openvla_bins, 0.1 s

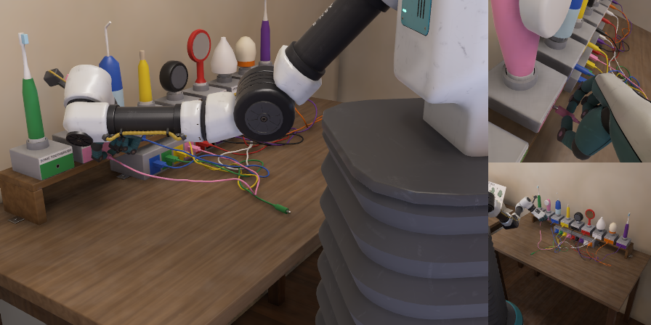R -273 -6 1208, -25 82 51, 51 -34 79, 0, tips 20 35 106, 20 55 108, 6 45 63, -10 43 55, -22 42 51. Base. Camera 533, -1 -93 -38

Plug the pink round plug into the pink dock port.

128 128 128 128 128 128 0 127 130 127 128 127 127 128 128 128 128 128 128 128 128 128 128 128 128
